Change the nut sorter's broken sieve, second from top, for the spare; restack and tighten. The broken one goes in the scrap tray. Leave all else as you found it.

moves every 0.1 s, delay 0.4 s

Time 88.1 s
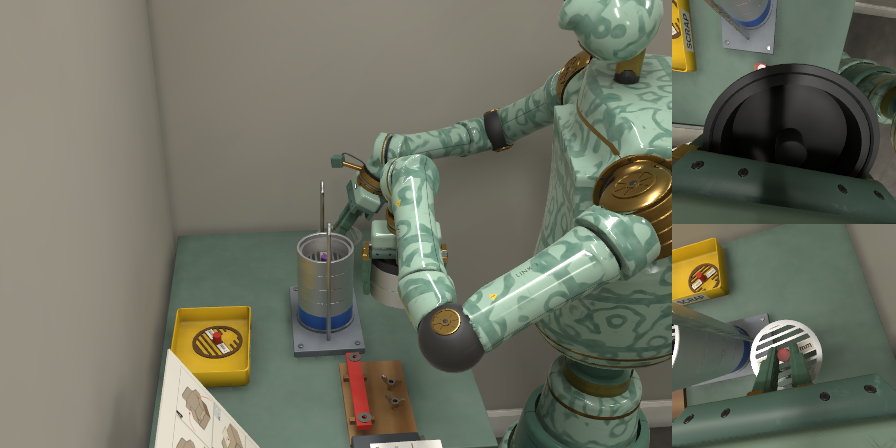C532 R505726617450587497493500600016e592686660 L529704529500600504600500498109e539672460

R501472456
R485482455
R469495460
R461505468
R465509478
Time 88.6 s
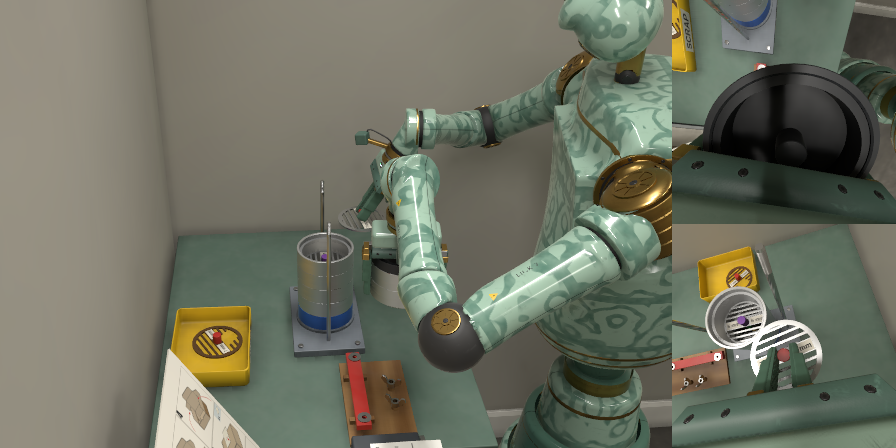C532 R514708598450587497493500600016e581684654 L529704529500600504600501498109e539672460

R474507487
R486504495
hold
hold
hold
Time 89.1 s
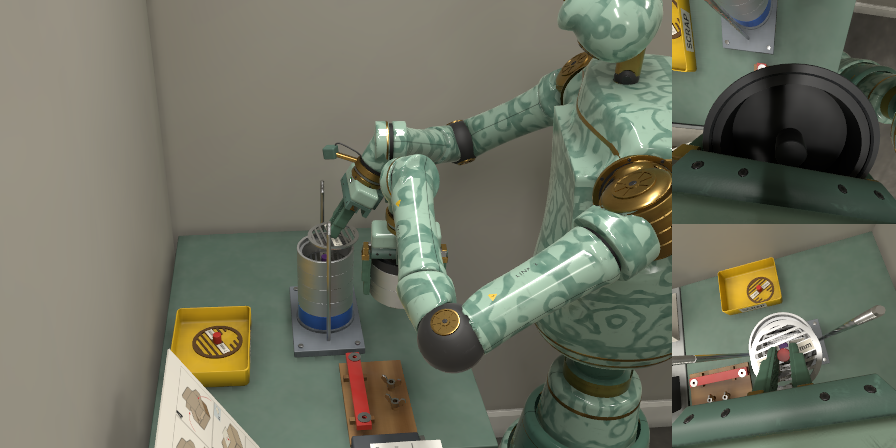C532 R498709584451587497493500600016e568685639 L529704529500600504600500498109e539672460

R501499500
R501500500
R501504499
R500508499
R500509499
R500509500
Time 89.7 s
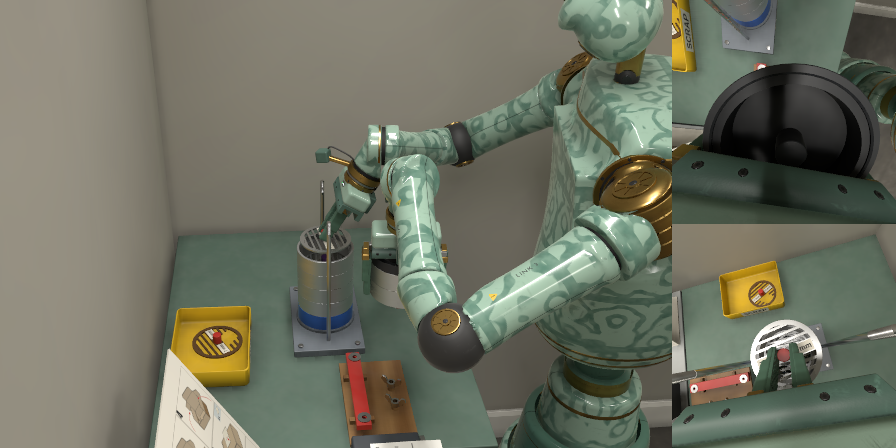C532 R495710583450587497493500600016e567685637 L529704529500600504600500498109e539672460

R501508500
R501507500500500501520
R501504500
R501501500500500500500
hold
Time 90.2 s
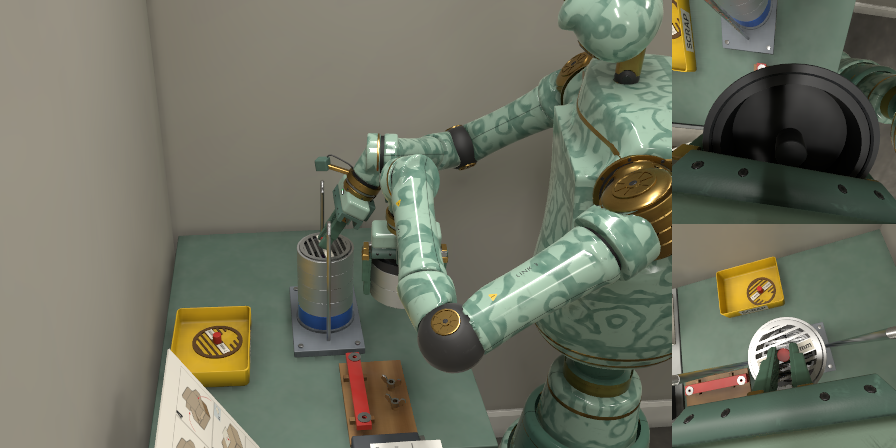C532 R495715583450587497493500600016e568687637 L529704529500600504600500498109e539672460

hold
hold
R501488500
R500478501500499500500 L501498502
R495476506503495498500 L500498509
R489482513506490496500 L499498520
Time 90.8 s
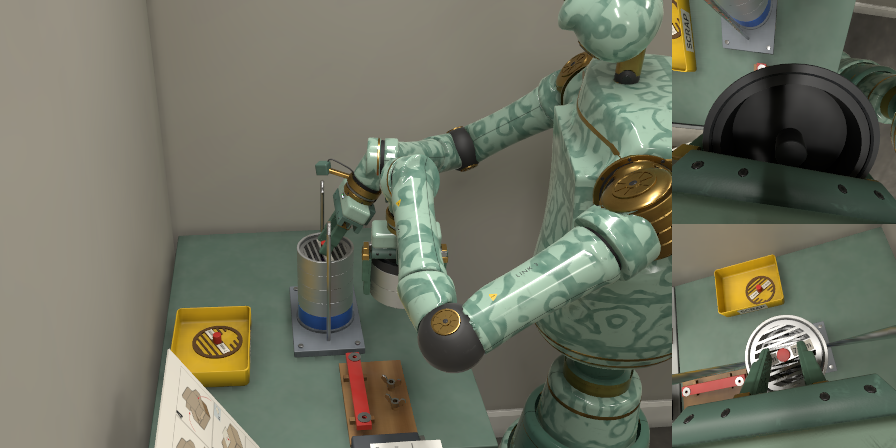C532 R495716583450587497493500600036e569688637 L529704529500600504600500498109e539672460

R485489519508487494500 L497499533
R483494522508485493500 L497499543501501500500e492503541
R482496522508484493500 L497498548e494504547
R482497522508483493500 L496499550
R482497522507483493500 L496499550
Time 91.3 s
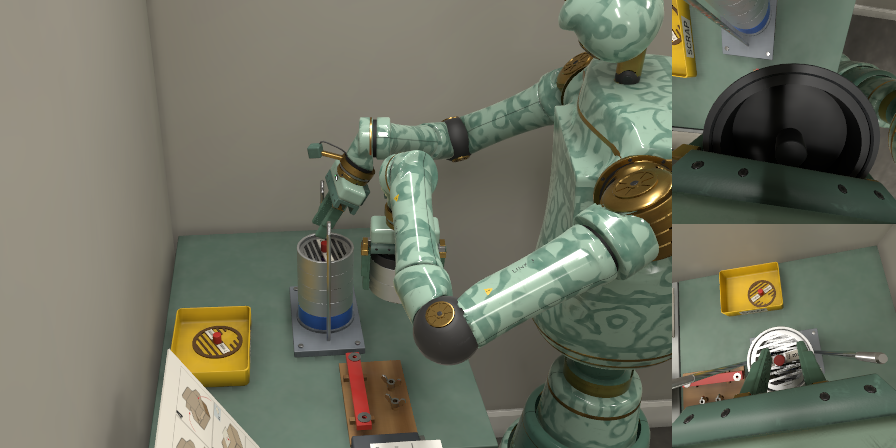C532 R491707588455589497481494598036e564681638 L528705537500600503600500498109e537672467

R483497523507483493500 L495499551
R484496524506483493500 L493498549e507502550
R486494525506483493500 L488498546502501501500e511502548
R492492526506483494500 L479499537
R498490526505483494500 L470499527
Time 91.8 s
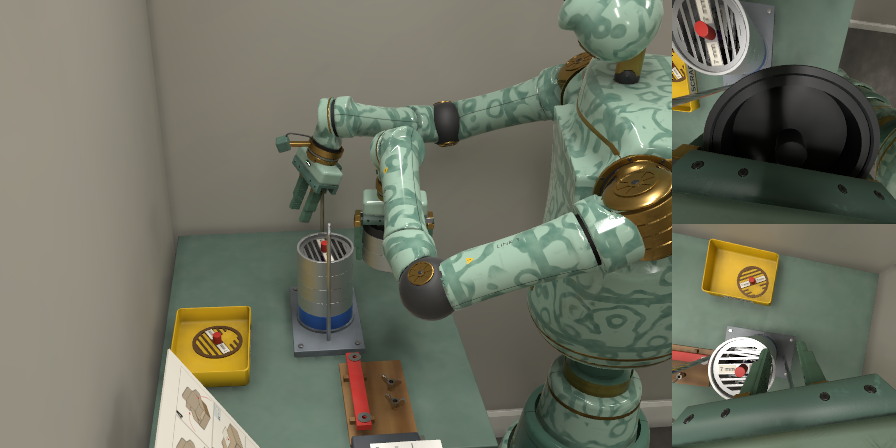C532 R481706600469595498451486586036e558672638 L526706563500600503600500497109e535672493

R508490525505483493500 L465499514
R515489523504482493500 L462498505
R521491522504482493500 L462497499
R523492522503483493500 L464497497
R523494522503483492500 L470497497
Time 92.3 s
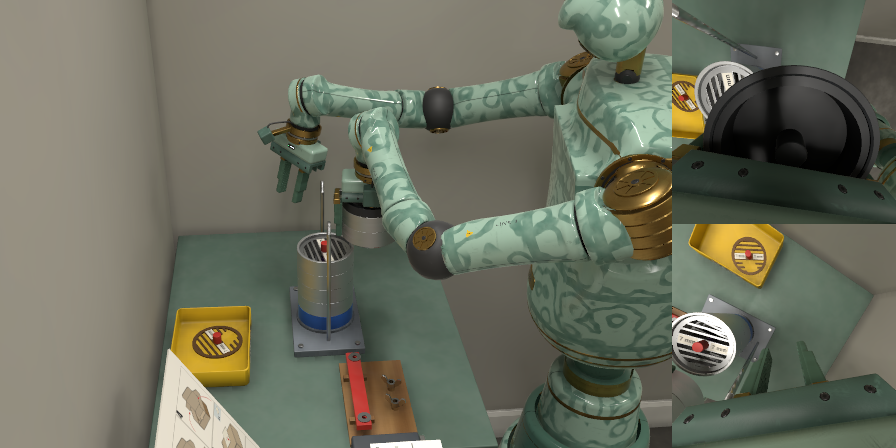C532 R479702614482598498425487565036e555665638 L514707580501600504600500496109e540670514

R522495522502483492500 L478498498
R518496518501486494500 L488498498
R513497513501490496500 L496497499501500500500
R507498506501495497500
hold
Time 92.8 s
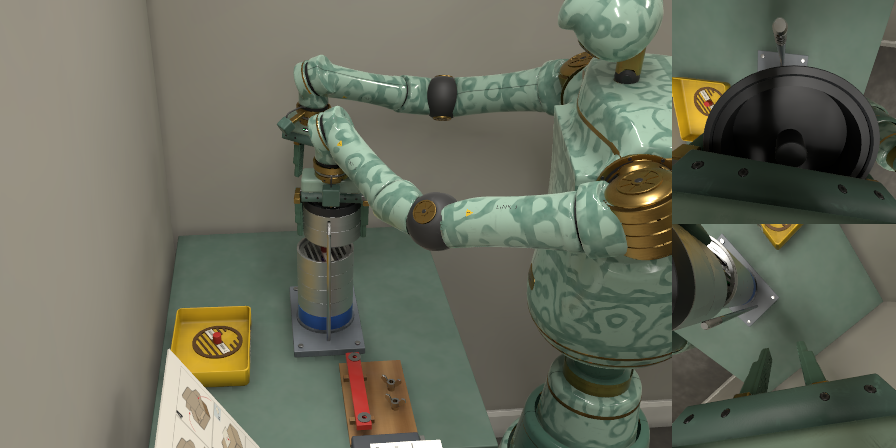C532 R490698625496600500407496536036e559662647 L497707580500600504600500496109e540661520

R501500500
R501500500
hold
hold
R501499499
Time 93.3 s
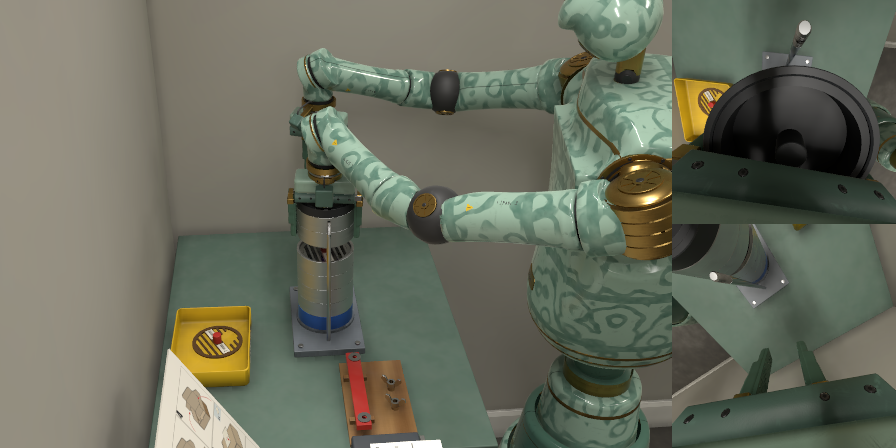C532 R493698629500600500404500527036e560661649 L496707580500600505600500496109e540660521

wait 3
L500504497
L500510495
R501499499 L501512495
L501509498
L501507500
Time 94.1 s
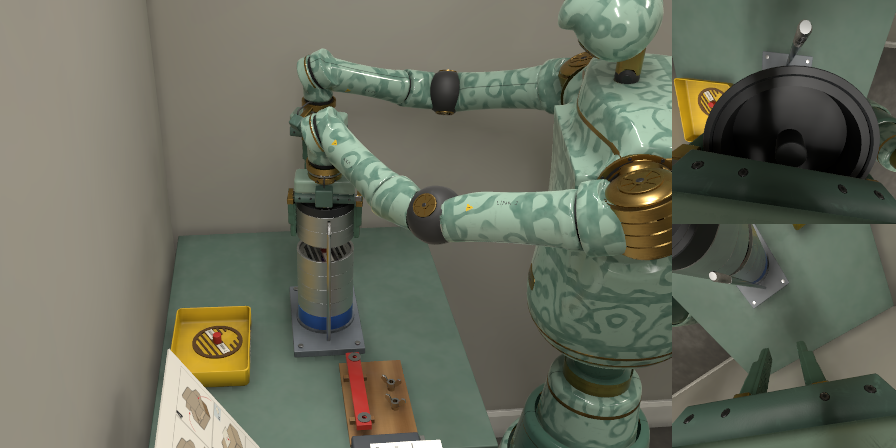C532 R493698629500600500404500528036e560661649 L496708579500600505600500496109e540661520

L501507501500500500510
L501504500
hold
hold
hold
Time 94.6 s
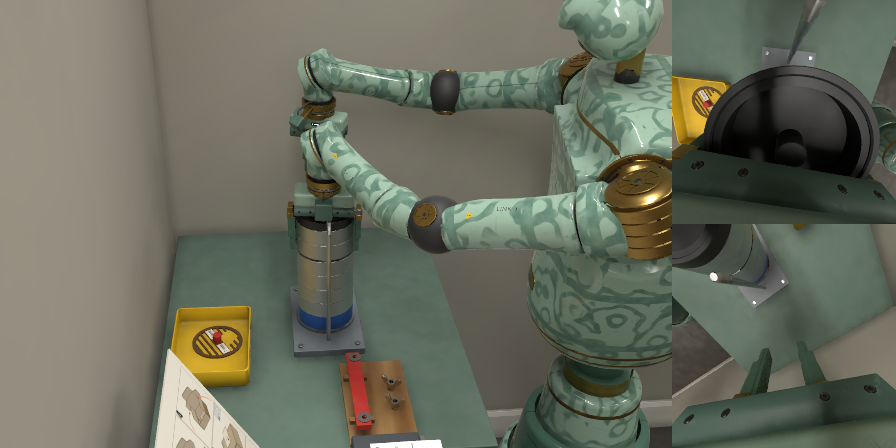C532 R493698629500600500404500528036e560661649 L496715578500600504600500496109e541664519

hold
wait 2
L500496493
R502500498500500500508 L500491487
R509502490499499500500 L500482489
R517505480498498500500 L501473496
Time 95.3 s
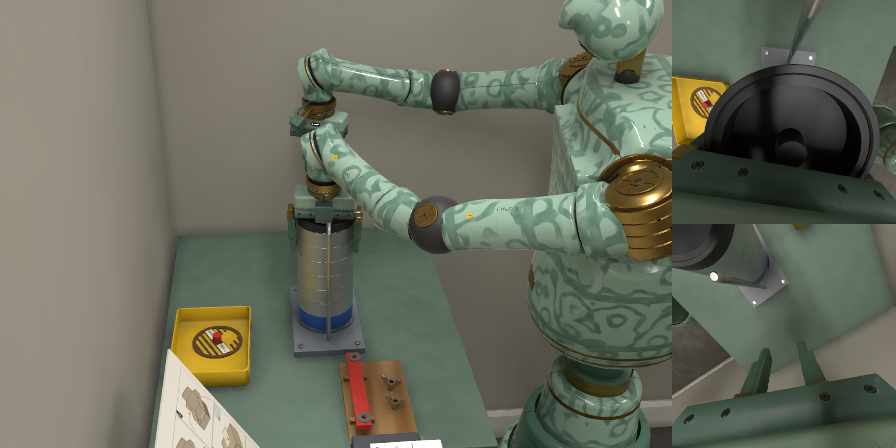C532 R493698629500600500404500528036e560661649 L496715578500600505600500496110e541664519

R526508471497497500500 L501468500
R533510464496496500500e512515508 L501468500
R537512460495495499500e512517506 L501468498
R537513458495495499500 L501469494
R536513458495496500500 L502477477e487490474
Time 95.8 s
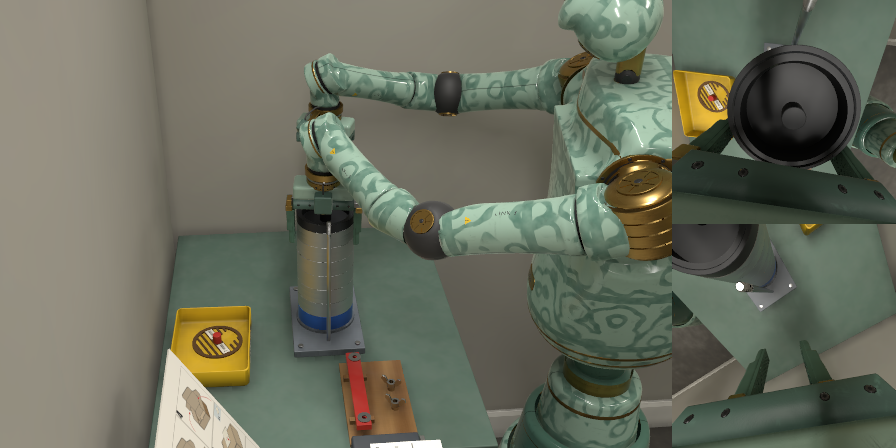C532 R499700621500600498403500525044e563663651 L495704575500600505600500496110e538662515

R535514458495496500500 L505487459499500500500e485499452
R533516457495496499500 L506496446e487505442
R530518455495495499500 L506501444499500499500e491502438
R525520454495495500500 L507504444498500499500
R520522454496496500500 L507505444
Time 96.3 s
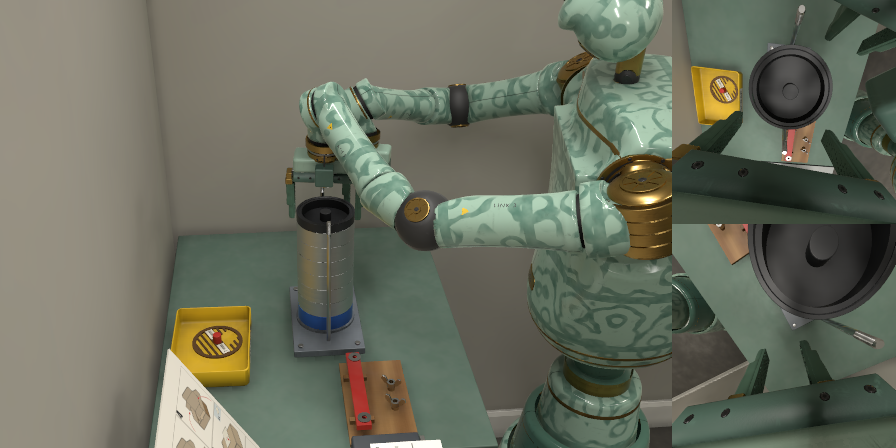C532 R516706602500600491402501518044e567670653 L496691569500600504600500496110e534657511

R513524453496496500500e499527469 L506506444
R505526452495496500500 L506506444499500499500
R498528453495496501500 L506506444
R492528454495496501500 L506507445e516506454
R487529455495496501500 L506507445499500499500e519508457
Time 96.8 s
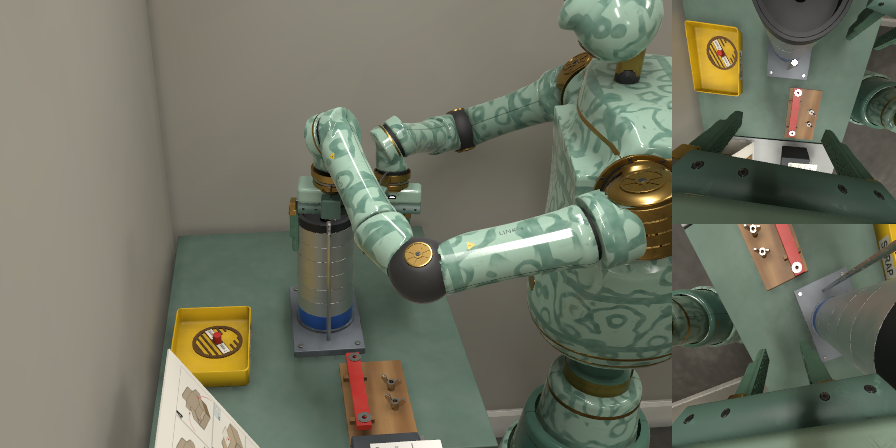C532 R529718575501598482400503509044e568684642 L499692537499600503600501496110e531659474

R484529456495496501500 L506507444498500499500e521506459
R481529457496496502500 L506507445
R478528458496496502500 L506506448
R477527460495496502500 L505505457
R477526462495496502500 L503503469
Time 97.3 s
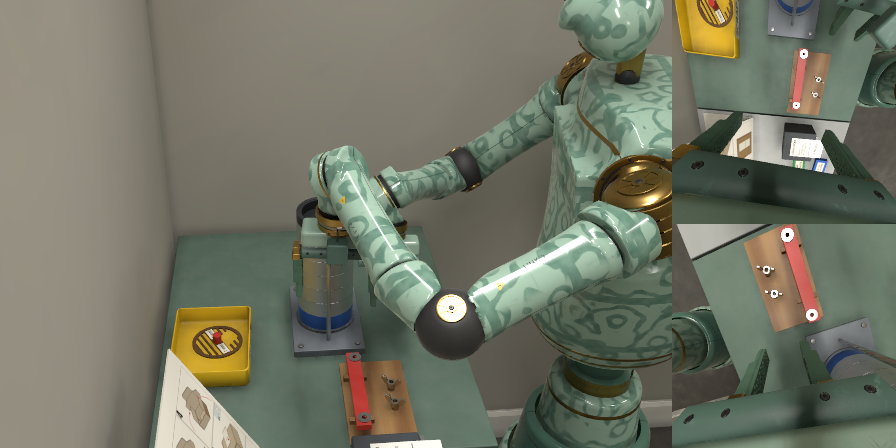C532 R525732553503597474400503502044e568694624 L501695511499600502600501496110e537662454

R480521470496497502500 L502502485499500500500
R485514479497498502500 L501501495
R491507490
hold
hold
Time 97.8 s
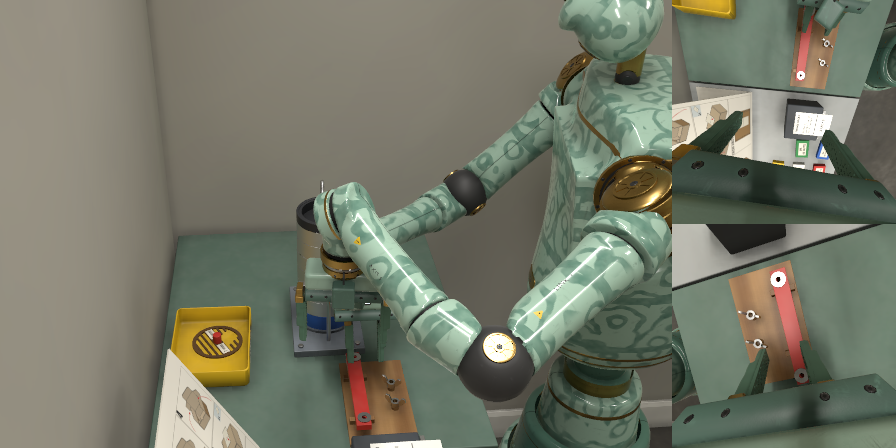C532 R513748530503594467400501494044e565694597 L503698488500600501600500496110e549663436

hold
hold
hold
R500500501
R499500501
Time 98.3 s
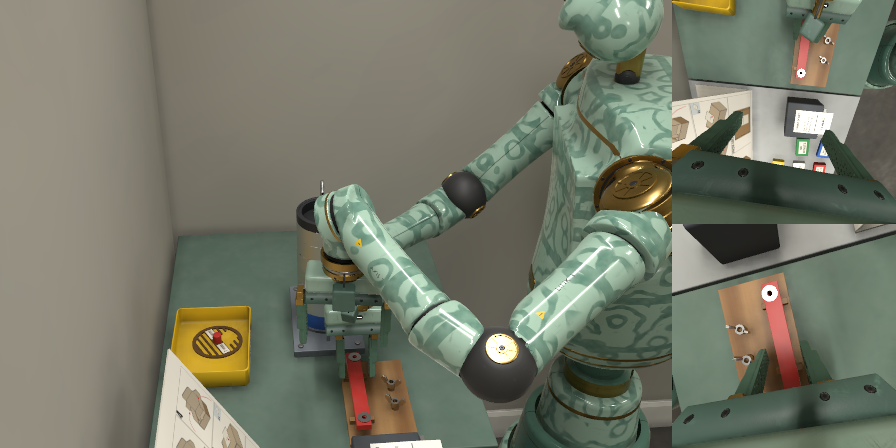C532 R511750528502594466400500493044e564692594 L503698488500600500600500496110e549663436

hold
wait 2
R502508497
R504516494
R505519493
R504517493500499500500
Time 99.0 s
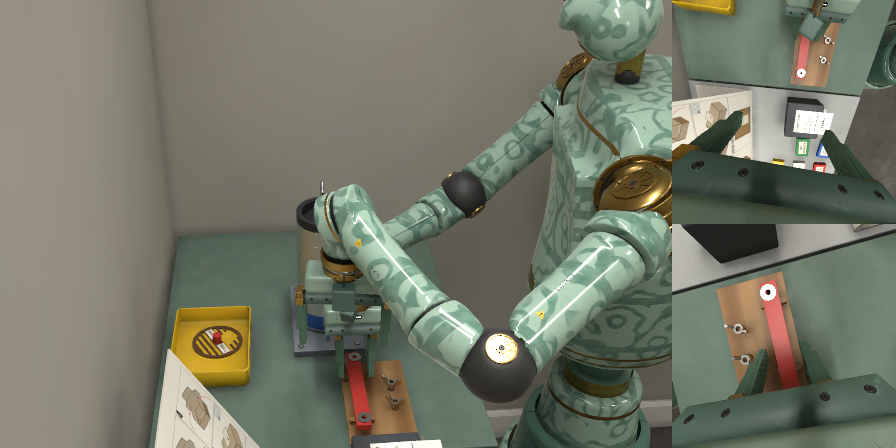C532 R511750528502594466400500493044e564692594 L503698488500600500600500496110e549663436

R503511496
hold
hold
R501499500500500500460
R501499500500500500460
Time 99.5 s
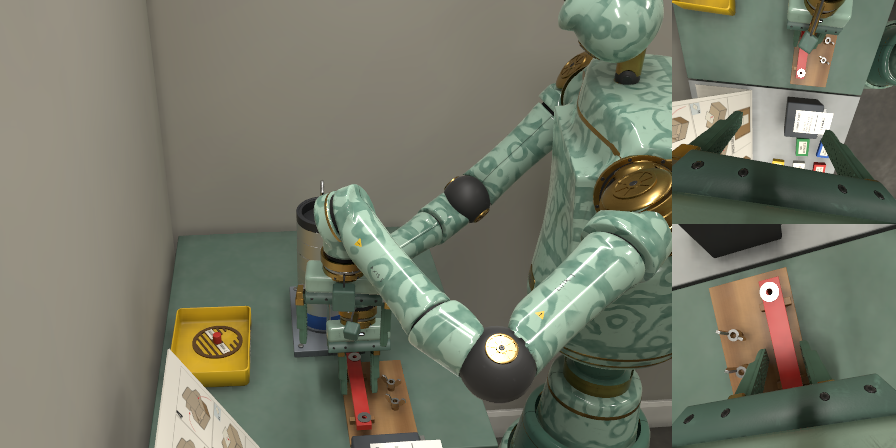C532 R512758525503594466400500492044e565692590 L503698488500600500600500496110e549663436

R500499500500500500460
R500500500500500500490
R500500500500500500490
R500500500500500500490
hold
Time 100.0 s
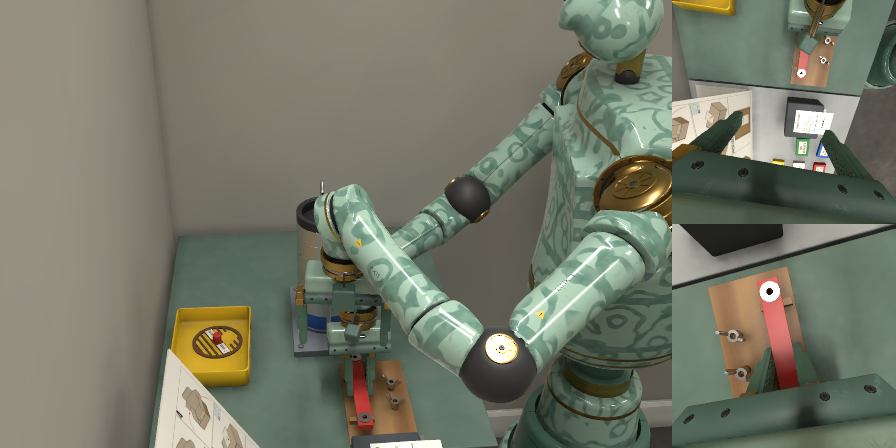C532 R512758525503594466400500492025e565692590 L503698488500600500600500496110e549663436

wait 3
R501495500
R501490500
R500488500
R500488501
R501488503
R501488504
R501488504
R501488504
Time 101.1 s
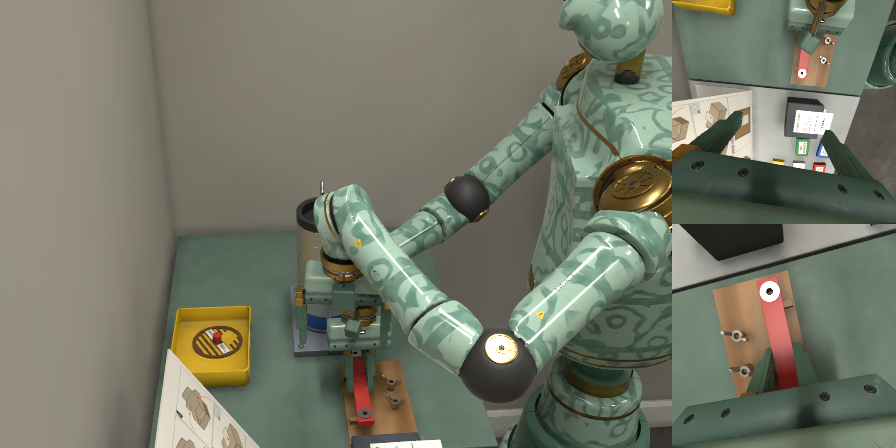C532 R512755525503594466400500492025e565692591 L503698488500600500600500496110e549663436

R501489505
R502489505
R502489505
R502489506
R502489506
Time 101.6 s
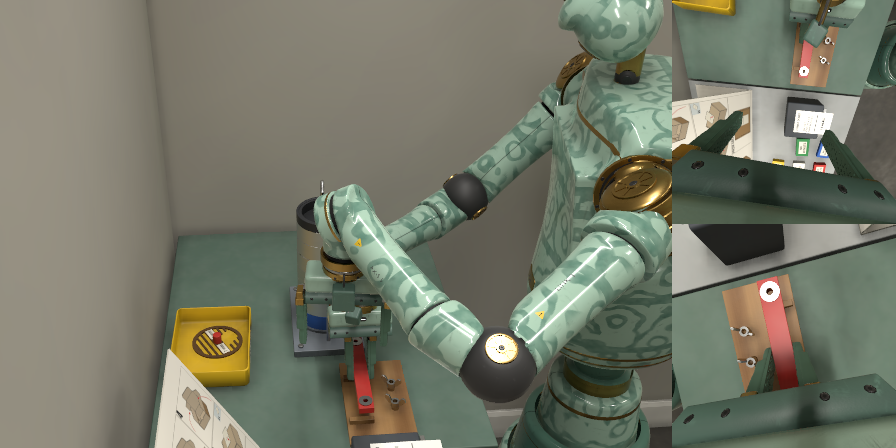C532 R513749527503594466400500492025e564693595 L503698488500600500600500496110e549663436

R502488506
R502488506
R503489506
R503489506
R503488506
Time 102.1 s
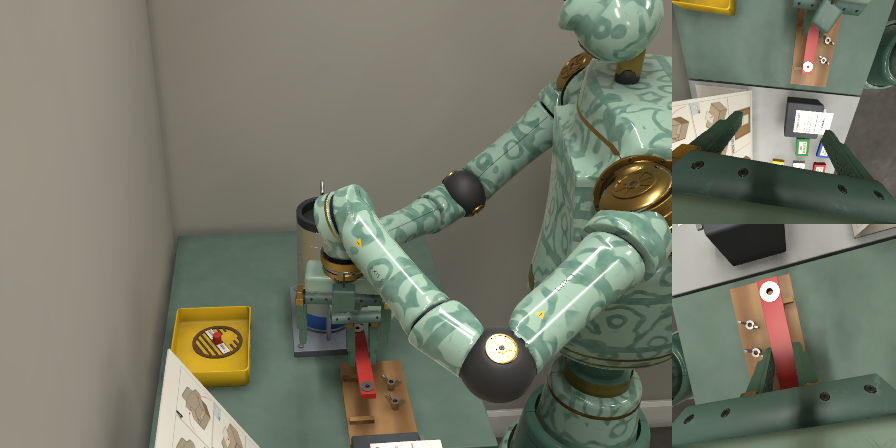C532 R514743530503594466400500492025e564693599 L503698488500600500600500496110e549663436

R502488507
R503488506
R503488507
R503488507
R503488506
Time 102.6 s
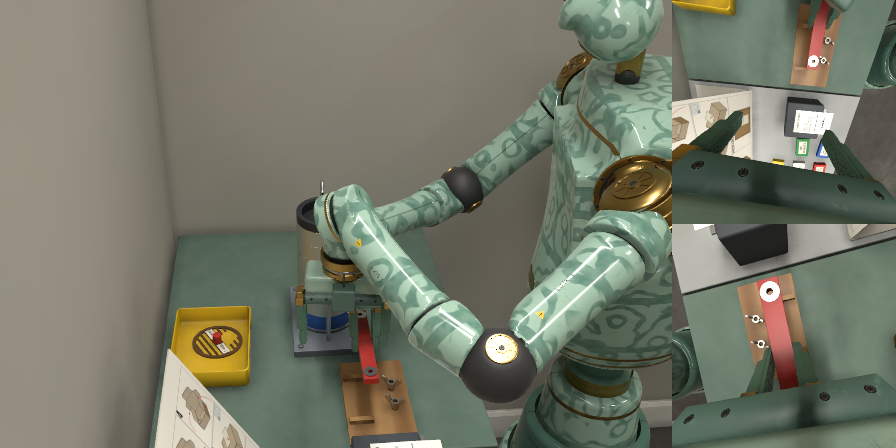C532 R515738533503594466400500492025e564693603 L503698488500600500600500496110e549663436

R503489506
R503489507
R503488507
R503488507
R504489506
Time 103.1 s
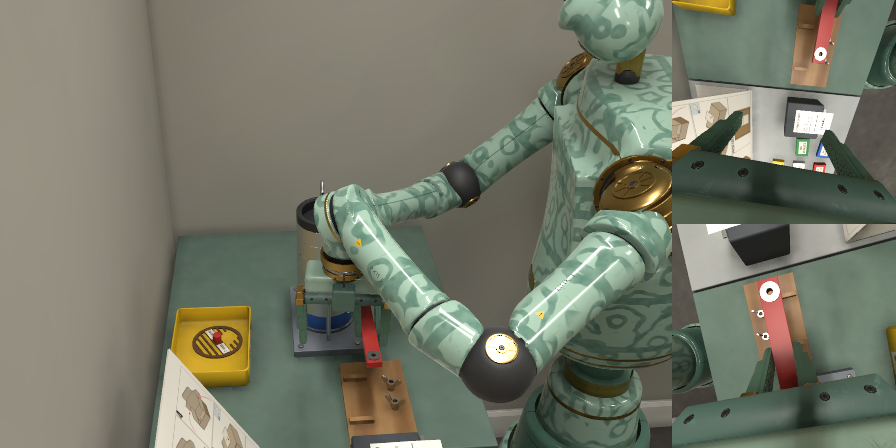C532 R516732537503594466400500492025e563693607 L503698488500600500600500496110e549663436

R503489506
R503489506
R503489507
R504489507e500499506
R503488507
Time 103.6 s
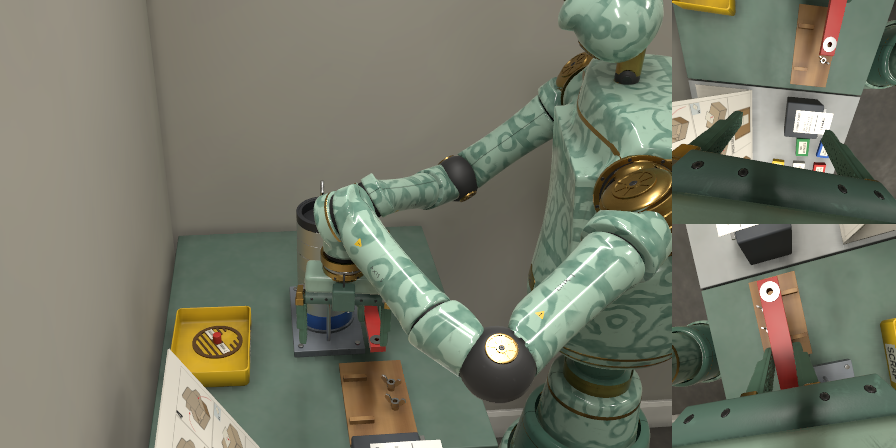C532 R518727540503594466400500492025e563692611 L503698488500600500600500496110e549663436

R503488507500501500500
R503489507
R503490507
R503489507
R503489507
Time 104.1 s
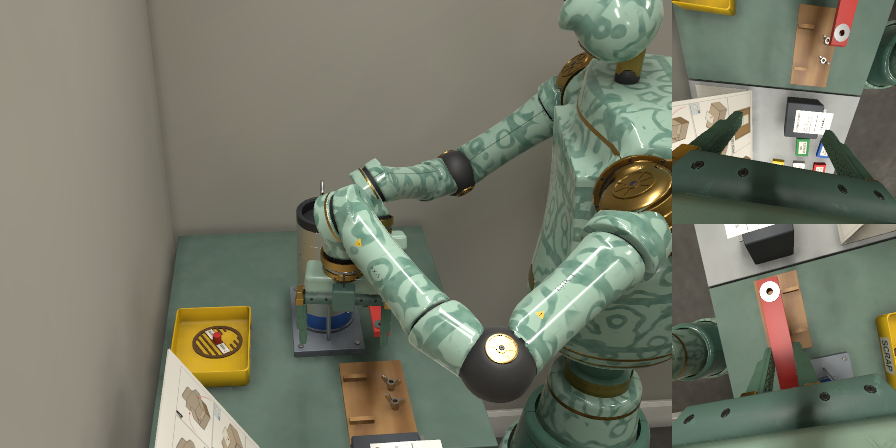C532 R519720544503594466400500492025e562690616 L503698488500600500600500496110e549663436

R503489507
R503489508
R503488508
R503489508
R502490507
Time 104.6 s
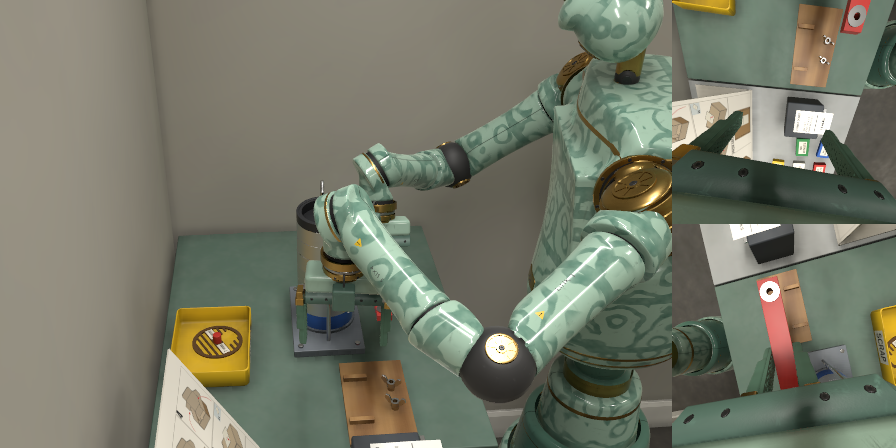C532 R520715547502594466400500493025e561688619 L503698488500600500600500496110e549663436

R502490506
R501490507
R502490508
R501489508e499496506
R501489508
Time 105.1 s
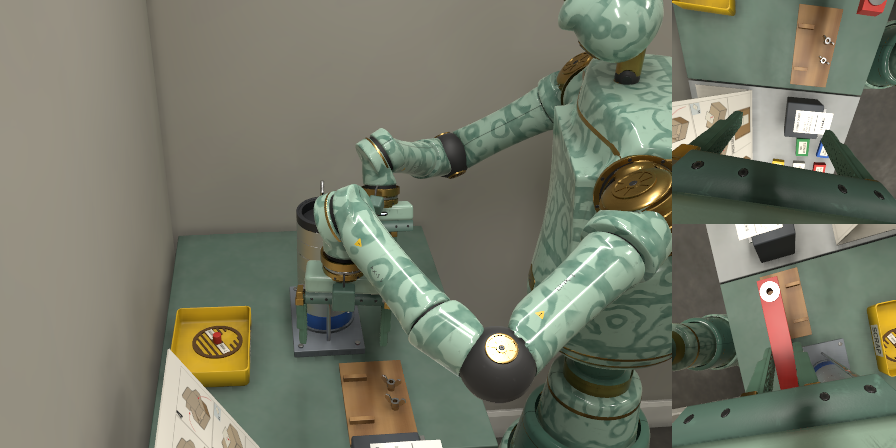C532 R522710551502594466400500493025e560685624 L503698488500600500600500496110e549663436

R501490508
R500490508
R500492507
R500494505
R500494504
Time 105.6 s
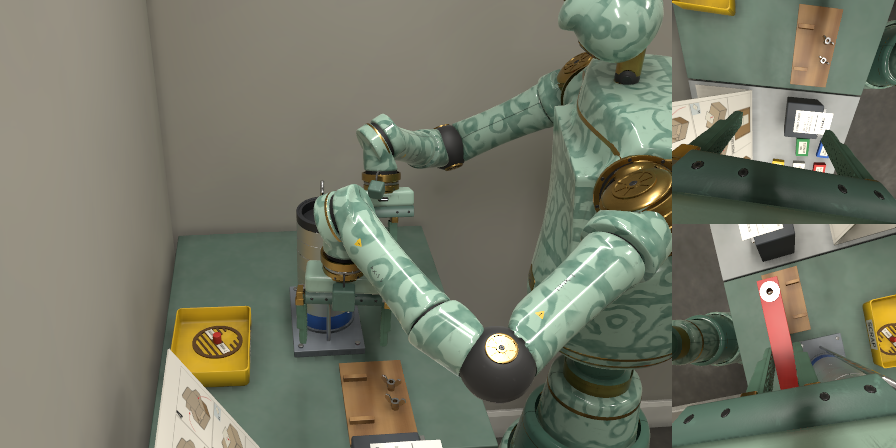C532 R522704555502594466400500493025e559681628 L503698488500600500600500496110e549663436

R500493505
R499492507
R499491509
R498491509
R498491509
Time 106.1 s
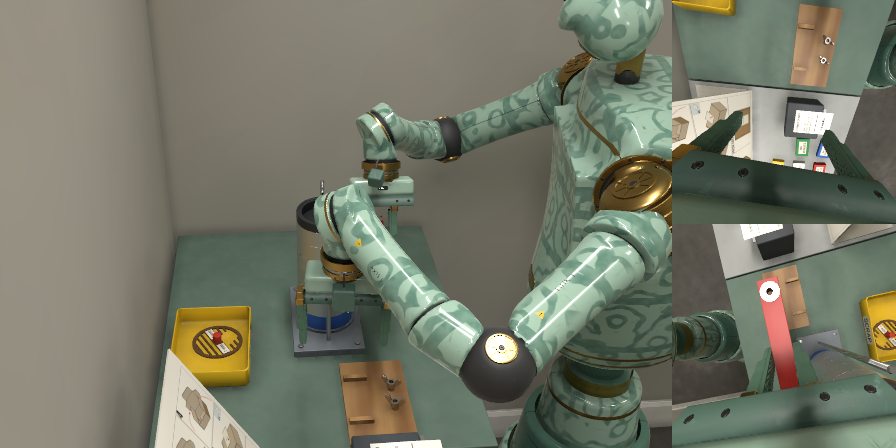C532 R522701558503594466400500493025e558679631 L503698488500600500600500496110e549663436

R497492509
R497492508
R498495505
hold
hold
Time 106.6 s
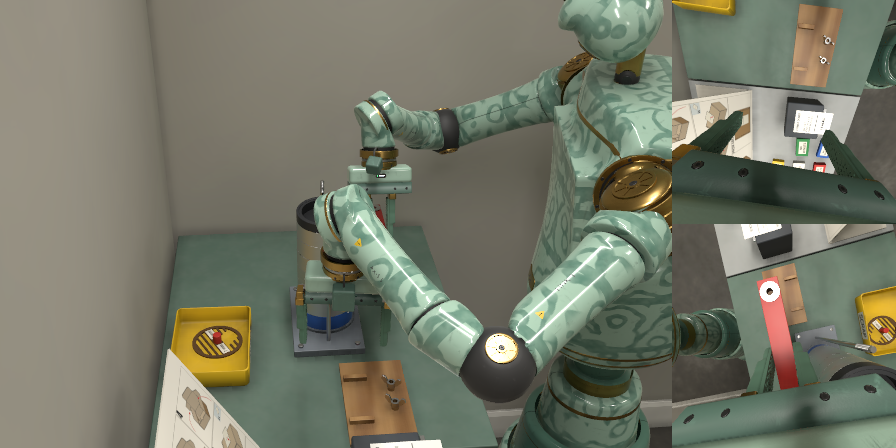C532 R521697563502594466400500493025e558675635 L503698488500600500600500496110e549663436

hold
hold
hold
R502499499
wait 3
R500498502
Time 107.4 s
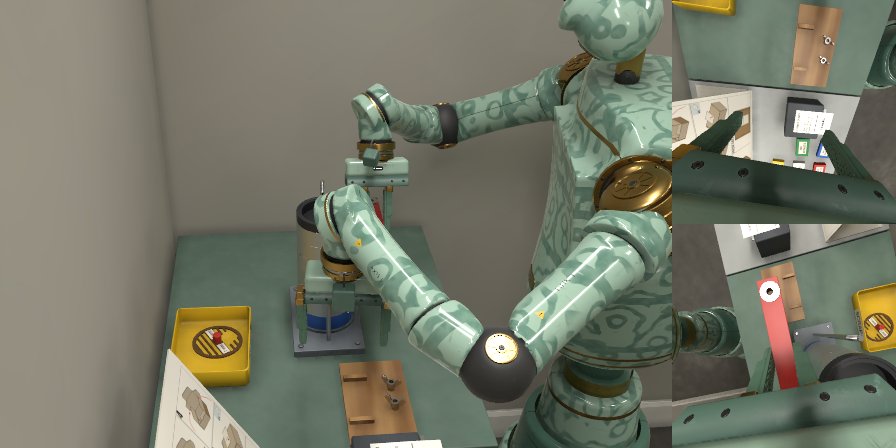C532 R520695565503594466400500493025e558674636 L503698488500600500600500496110e549663436

R498496504
R497494507
R495492510
R494492511
R493492511
R492492511e500496502
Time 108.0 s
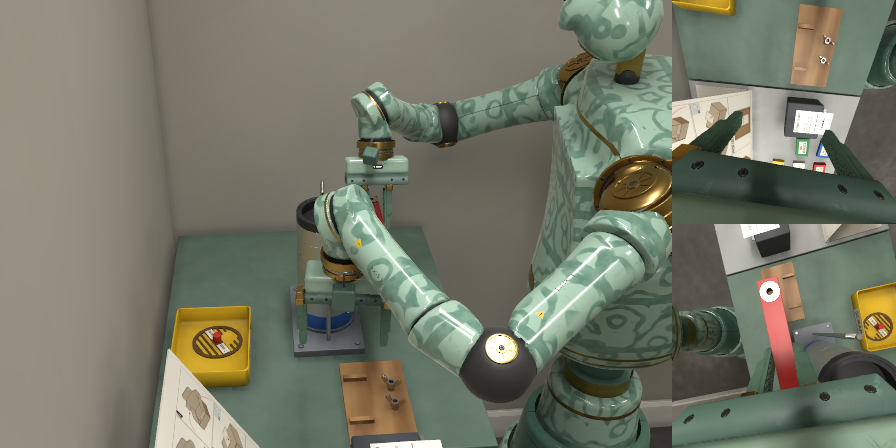C532 R520694566503594466400500493025e558673637 L503698488500600500600500496110e549663436

R491492511
R491493510
R490494511
R489493512
R488493513
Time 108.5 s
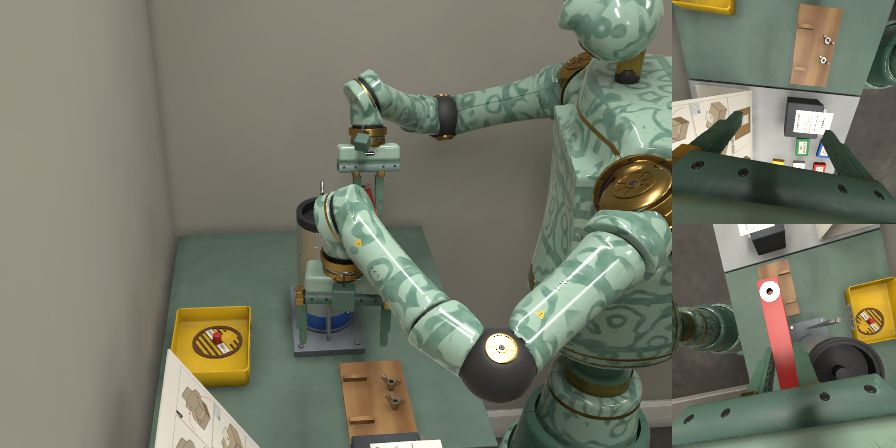C532 R516691571503594465400500493025e558671639 L503698488500600500600500496110e549663436

R486493514
R485493514
R486494513
R488495510
R493497506
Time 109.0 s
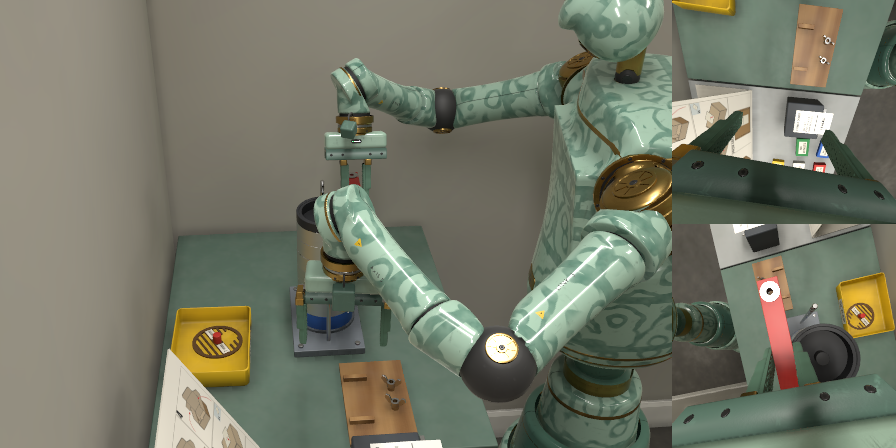C532 R509687578503594465400500493025e557667640 L503698488500600500600500496110e549663436

hold
hold
hold
R494500499
R488501498500499500500
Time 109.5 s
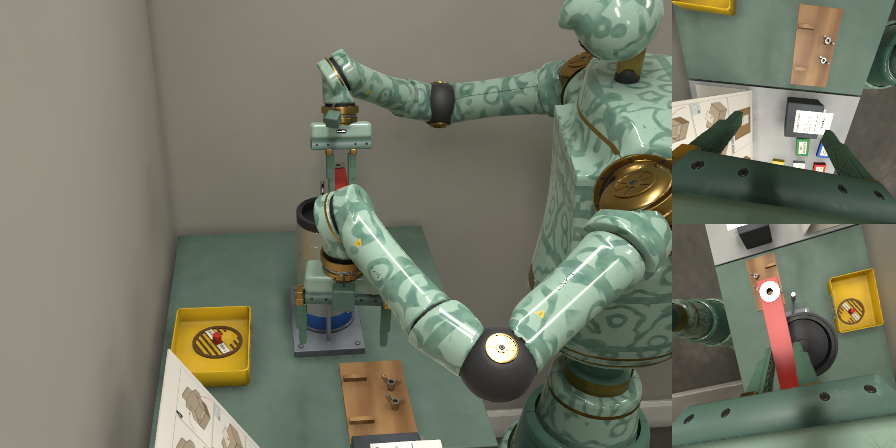C532 R504686583503594466400500493025e556664640 L503698488500600500600500496110e549663436

R485501497
R485502498e494502486
R490505499501500501500
R496508499
R499508500500500501500
R500507500
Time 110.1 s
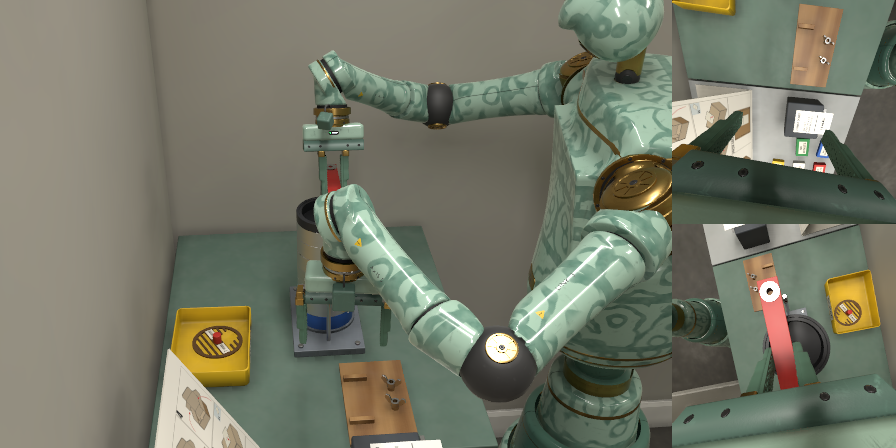C532 R499686582503594466400501492025e553664635 L503698488500600500600500496110e549663436

R500507500
R501506500
R501506499
R501505500
R501505500
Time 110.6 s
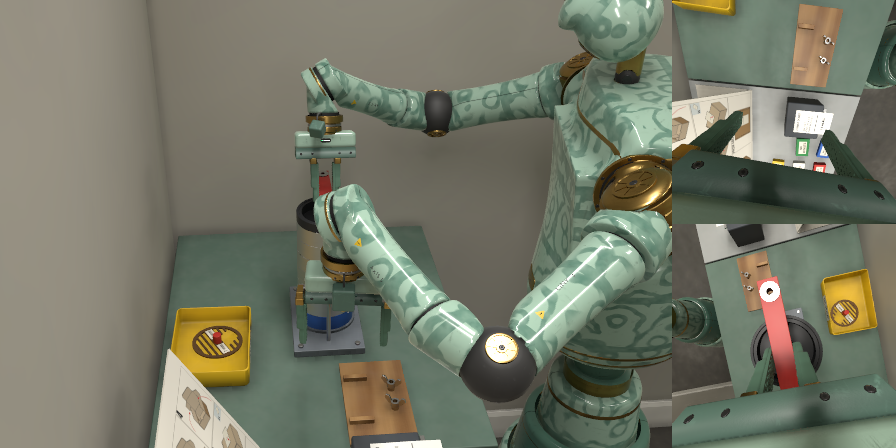C532 R497691582502594466400500492025e553667633 L503698488500600500600500496110e549663436

R500505500
R500505500
R501505499500500500519
hold
hold
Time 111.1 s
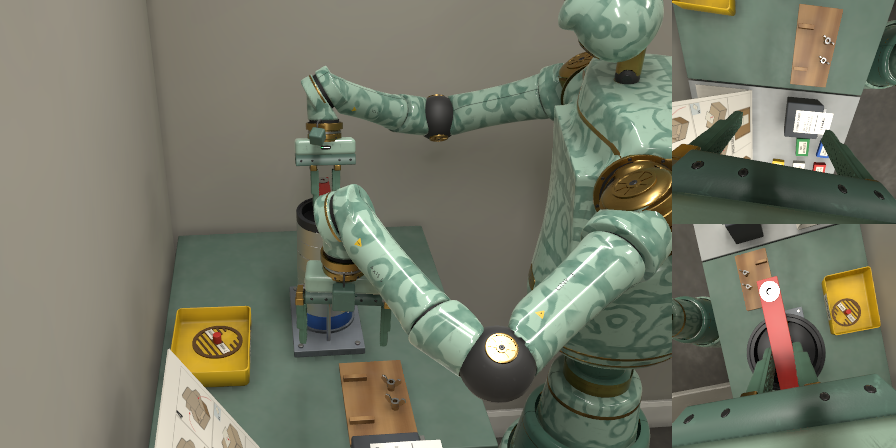C532 R497694582502594466400500492025e554669633 L503698488500600500600500496110e549663436

R500500501
R500500501
hold
hold
R501489504
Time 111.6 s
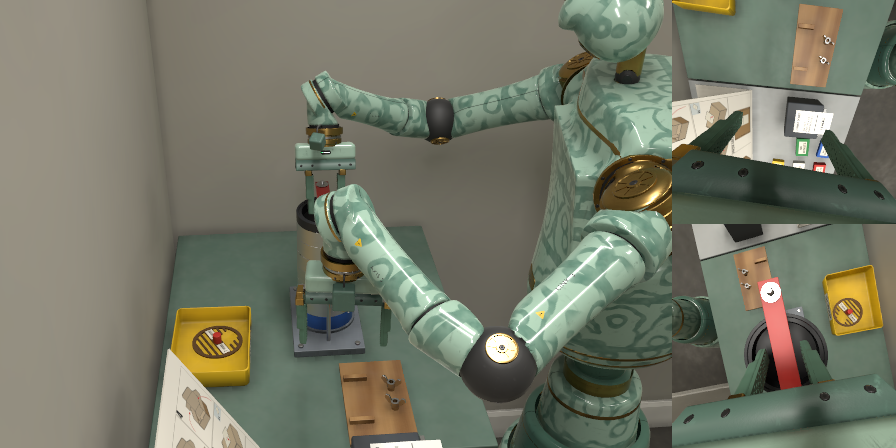C532 R497696582502594466400500492044e554670633 L503698488500600500600500496110e549663436

R502479506
R513474499502502500500
R526477487503504499500
R535487475504506498500e500493506 L501499500
R537501467505507498506e498499497
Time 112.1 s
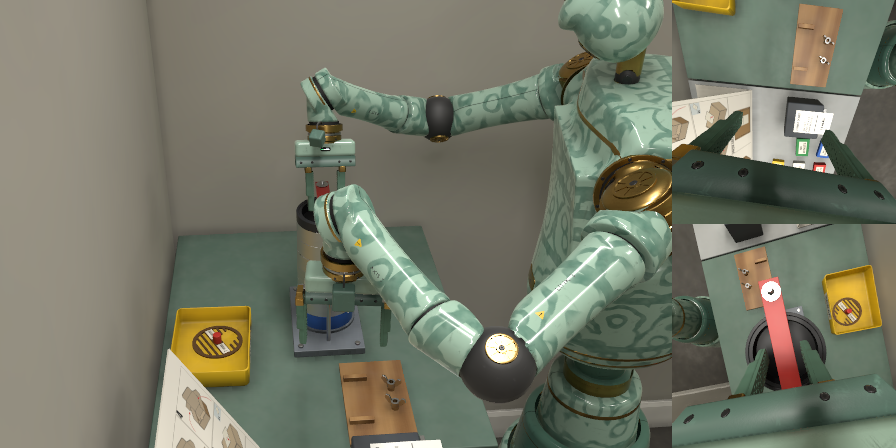C532 R497693583502594466400500492044e554669633 L503698488500600500600500496110e549663436

R534515462505507498500e497506489
R528525460505507498500e496511481
R521533461505507498500e497517475
R514538463505506498500e498521471
R510542466505507499500e501523469
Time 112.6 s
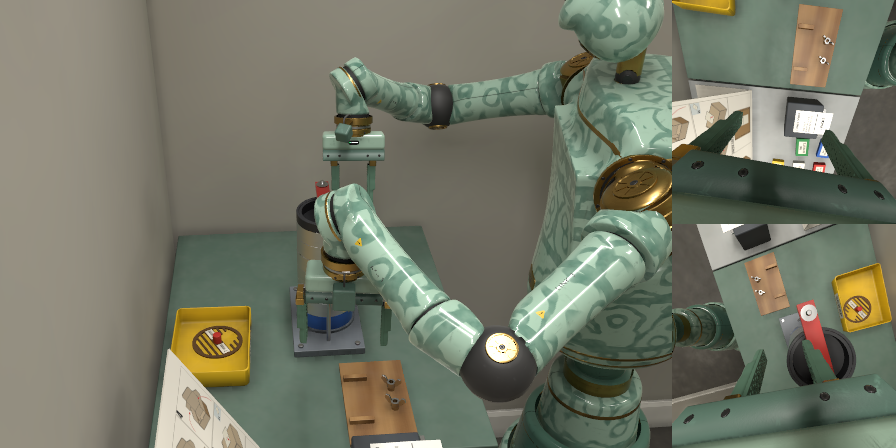C532 R512689570501596473400502503050e553665636 L503698488500600500600500496110e549663436

R507543467505507499500e503523468
R505543468505507500500e505523466
R505545469504507500500
R505545469504507500500
R505544468505507500500
